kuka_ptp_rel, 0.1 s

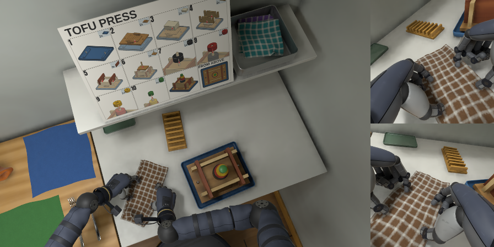R joints 32 19 -82 100 -9 -85 124, 447 3 20, 23 32 -92, 83 -56 1, 33, tips 15 14 124, 15 80 125, 6 43 74, -10 40 66, -21 39 60. L joints 51 35 -84 78 96 -33 -16, 503 70 17, -28 -27 -92, -69 72 0, 33, tips 15 -14 124, 15 -80 125, 6 -43 74, -10 -40 66, -22 -39 59. Torso joints 795. Base. Camera 350 -78 1180, 27 -12 -96, -38 -92 1

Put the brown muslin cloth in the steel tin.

R: PTP_REL {A1 -0.12, A2 -0.04, A3 -0.04, A4 -0.36, A5 -0.13, A6 0.33, A7 0.11}
R: GRIP(33.0)
L: PTP_REL {A1 -0.25, A2 -0.19, A3 0.04, A4 -0.31, A5 0.04, A6 0.12, A7 -0.27}
L: GRIP(32.7)
